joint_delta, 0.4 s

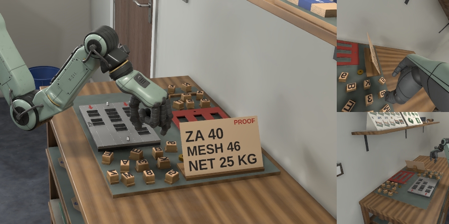R joints 58 29 114 7 -105 2, 438 -474 170, 9 5 -99, 59 -81 2, 35, tips 20 18 149, 19 92 150, 8 53 90, -14 48 80. Torso joints 628. Base. Camera -223 -1646 819, 47 78 -41, 87 -50 5

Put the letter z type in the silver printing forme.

R482368576324553720495t500504500i500498500m500500500r501500500 B500500500
